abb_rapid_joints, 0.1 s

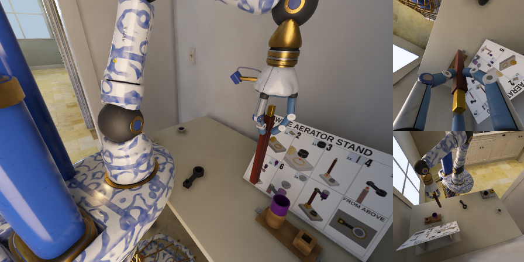R joints -6 19 -85 107 20 72 -61, 220 -342 352, 0 -1 -100, 92 -40 0, 18, tips 0 -14 147, 15 9 148, -16 9 148. Torso joints 591. Base. Camera -206 -380 562, 76 43 -50, 50 -87 1
MoveAbsJ [-6.0,19.3,-84.6,106.6,20.0,72.3,-61.3], vmax, fine, tool0;
g_MoveTo 17.8;
Set_thumb [0.0,-14.5,146.7];
Set_index [15.4,9.2,147.6];
Set_middle [-15.7,9.4,148.1];
Set_torso [590.9];
Set_base [0.0,0.0,0.0];

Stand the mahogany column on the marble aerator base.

MoveAbsJ [-31.0,20.0,-103.7,114.4,20.1,71.9,-56.8], vmax, fine, tool0;
g_MoveTo 3.3;
Set_thumb [0.0,-12.0,145.7];
Set_index [3.6,6.9,142.5];
Set_middle [-4.0,7.2,143.6];
Set_base [-0.1,0.1,0.0];
